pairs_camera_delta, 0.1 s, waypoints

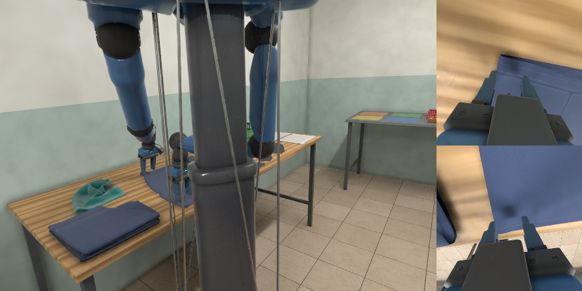R -144 200 1083, 5 97 26, 64 -23 73, 50. L -376 125 1415, -10 92 37, 63 -23 74, 50. Base. Camera 505, -5 -97 -26

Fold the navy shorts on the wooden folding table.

R: position x=+0 y=+5 z=+1 | L: position x=+0 y=+5 z=+1 rotation rx=-0.3 ry=+0.8 rz=+0.0 | base forward=+0 left=+1 turn_left=+0.0
